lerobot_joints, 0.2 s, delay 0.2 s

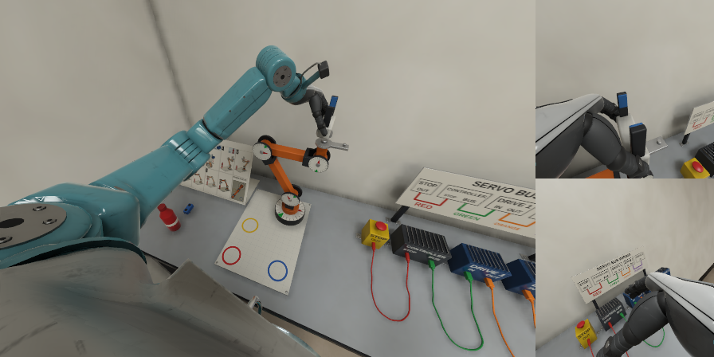R joints -41 15 34 141 53 -40 49, 323 -333 322, 61 62 -49, 73 -68 4, 96, tips 15 -12 123, 21 106 124, 4 106 125. L joints 65 33 -36 95 52 -80 64, 590 155 488, 13 -56 -82, -98 -22 -1, 84, tips 15 1 125, 21 -99 126, 4 -97 125. Torso joints 495. Base. Head 32 44. Camera 92 43 735, 61 38 -70, 53 -85 0
{"right_j1.pos": -40.7, "right_j2.pos": 14.8, "right_j3.pos": 33.9, "right_j4.pos": 141.2, "right_j5.pos": 53.4, "right_j6.pos": -39.7, "right_j7.pos": 48.6, "right_grip.pos": 100, "right_thumb_x.pos": 15.0, "right_thumb_y.pos": -12.0, "right_thumb_z.pos": 123.1, "right_index_x.pos": 21.2, "right_index_y.pos": 105.6, "right_index_z.pos": 124.3, "right_middle_x.pos": 4.0, "right_middle_y.pos": 106.3, "right_middle_z.pos": 125.3, "left_j1.pos": 64.8, "left_j2.pos": 32.7, "left_j3.pos": -36.0, "left_j4.pos": 94.7, "left_j5.pos": 51.7, "left_j6.pos": -79.8, "left_j7.pos": 63.6, "left_grip.pos": 88, "left_thumb_x.pos": 15.3, "left_thumb_y.pos": 1.3, "left_thumb_z.pos": 124.6, "left_index_x.pos": 20.6, "left_index_y.pos": -99.4, "left_index_z.pos": 126.1, "left_middle_x.pos": 4.0, "left_middle_y.pos": -96.6, "left_middle_z.pos": 125.5, "t1.pos": 494.7, "forward.pos": 0.0, "left.pos": 0.0, "turn_left.pos": 0.0, "pan.pos": 31.9, "tilt.pos": 44.4}

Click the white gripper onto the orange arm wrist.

{"right_j1.pos": -40.7, "right_j2.pos": 14.8, "right_j3.pos": 33.9, "right_j4.pos": 141.2, "right_j5.pos": 53.4, "right_j6.pos": -39.7, "right_j7.pos": 48.6, "right_grip.pos": 100, "right_thumb_x.pos": 15.0, "right_thumb_y.pos": -12.0, "right_thumb_z.pos": 123.1, "right_index_x.pos": 21.2, "right_index_y.pos": 105.6, "right_index_z.pos": 124.3, "right_middle_x.pos": 4.0, "right_middle_y.pos": 106.3, "right_middle_z.pos": 125.3, "left_j1.pos": 61.4, "left_j2.pos": 32.5, "left_j3.pos": -36.4, "left_j4.pos": 97.0, "left_j5.pos": 47.8, "left_j6.pos": -77.9, "left_j7.pos": 68.1, "left_grip.pos": 73, "left_thumb_x.pos": 18.1, "left_thumb_y.pos": -41.5, "left_thumb_z.pos": 120.6, "left_index_x.pos": 20.6, "left_index_y.pos": -81.4, "left_index_z.pos": 129.1, "left_middle_x.pos": 4.2, "left_middle_y.pos": -80.5, "left_middle_z.pos": 124.2, "t1.pos": 494.7, "forward.pos": -0.1, "left.pos": 0.1, "turn_left.pos": 0.0, "pan.pos": 31.9, "tilt.pos": 44.4}
